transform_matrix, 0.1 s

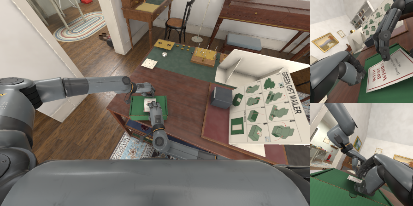R 434 29 908, 73 28 -63, 67 -9 74, 28, tips 18 22 123, 25 66 125, 6 66 125, -14 67 121. L 544 23 889, 12 -36 -92, -30 88 -38, 0, tips 16 -47 120, 24 -53 125, 6 -51 124, -13 -51 121. Base. Head 0 58. Camera 118 0 1478, 53 0 -85, 0 -100 0
right matrix: -0.146 0.671 0.727 0.434 0.957 -0.090 0.275 0.029 0.250 0.736 -0.630 0.908; gripper: 0.028; thumb: 0.018 0.022 0.123; index: 0.025 0.066 0.125; middle: 0.006 0.066 0.125; ring: -0.014 0.067 0.121
left matrix: -0.947 -0.299 0.119 0.544 -0.322 0.875 -0.361 0.023 0.004 -0.380 -0.925 0.889; gripper: 0.000; thumb: 0.016 -0.047 0.120; index: 0.024 -0.053 0.125; middle: 0.006 -0.051 0.124; ring: -0.013 -0.051 0.121
base: 0.000 0.000 0.000
head: 0.000 1.014

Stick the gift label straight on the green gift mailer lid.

right matrix: -0.144 0.673 0.725 0.413 0.957 -0.091 0.274 0.029 0.250 0.734 -0.632 0.930; thumb: 0.018 0.021 0.123; ring: -0.015 0.067 0.121
left matrix: -0.947 -0.299 0.118 0.545 -0.321 0.878 -0.354 0.024 0.002 -0.373 -0.928 0.884; thumb: 0.020 -0.066 0.111; index: 0.023 -0.035 0.117; middle: 0.006 -0.043 0.121
head: -0.002 1.013
